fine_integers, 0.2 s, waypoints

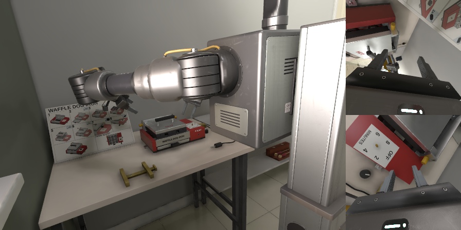R 669 -90 116, 2 49 -87, 66 65 38, 46. L 716 235 225, 31 -72 -62, 87 -6 50, 80. Base. Camera -311 540 452, 85 -45 -27, -49 -87 -9
66909,-9004,11636,-10219,-27121,-7182,4607,71621,23538,22475,17993,13536,-2592,8020,0,0,0

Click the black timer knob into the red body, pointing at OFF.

65443,-10046,11296,-6212,-29494,-6180,4607,71627,23576,22463,17993,13538,-2590,8020,1,0,3
